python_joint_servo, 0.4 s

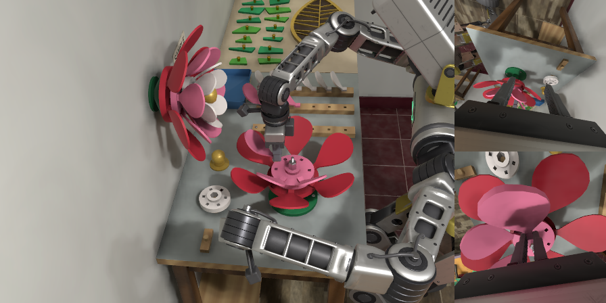R joints 113 -9 -103 65 118 -86 61, 433 106 174, -1 0 -100, 15 -99 0, 13. L joints 132 77 -121 81 -49 93 104, 420 400 215, 8 -56 -83, 99 13 0, 60. Torso joints 307. Base. Camera 209 1012 1086, 27 -67 -69, -95 -28 -10
right.servo_j([1.981, -0.152, -1.793, 1.129, 2.067, -1.509, 1.071])
right.gripper.move(0.013)
left.servo_j([2.303, 1.337, -2.119, 1.412, -0.854, 1.627, 1.821])
left.gripper.move(0.060)
torso.move(0.307)
base.move(0.000, 0.000, 0.000)

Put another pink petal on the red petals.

right.servo_j([1.967, -0.151, -1.833, 1.155, 2.069, -1.458, 1.076])
right.gripper.move(0.010)
left.servo_j([2.303, 1.337, -2.119, 1.412, -0.854, 1.628, 1.821])
